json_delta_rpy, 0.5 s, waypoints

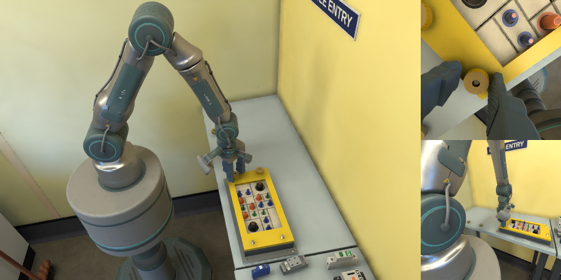R 383 -169 60, 0 0 -100, -96 -28 0, 38. Base. Camera 40 -889 973, 27 69 -67, 89 -45 -11

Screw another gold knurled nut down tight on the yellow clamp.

{"arm": {"position": {"x": 6.3, "y": -2.7, "z": -0.9}, "rotation": {"roll": 0.0, "pitch": -0.2, "yaw": 19.4}, "grip": 0.00}, "base": {"forward": 0.2, "left": 0.0, "turn_left": 0.0}}
